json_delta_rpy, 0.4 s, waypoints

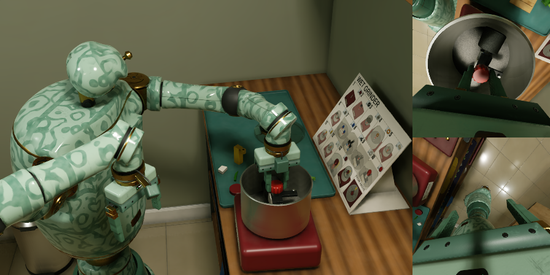R 311 -229 328, 1 0 -100, -29 -96 0, 110. L 547 102 214, 0 1 -100, 84 54 0, 34. Base. Camera 767 -914 1091, -31 76 -57, 94 34 -6

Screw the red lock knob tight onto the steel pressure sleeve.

{"right": {"position": {"x": 0.5, "y": -0.4, "z": -0.3}}, "left": {"position": {"x": 0.5, "y": 0.0, "z": -0.5}, "rotation": {"roll": 0.0, "pitch": 0.0, "yaw": -2.2}, "grip": 0.23}, "base": {"forward": 0.0, "left": 0.1, "turn_left": 0.0}}
